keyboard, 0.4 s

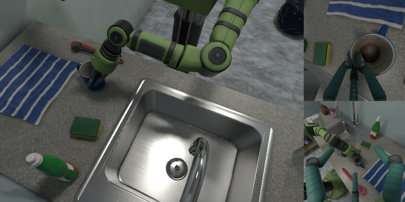R -255 326 516, 40 50 -77, -70 -39 -60, 102. L -213 593 391, -54 81 -21, -36 0 93, 12. Camera 1572, 1 89 46, 100 -1 0

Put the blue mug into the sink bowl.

L> d29 r43 s24 q4 x11
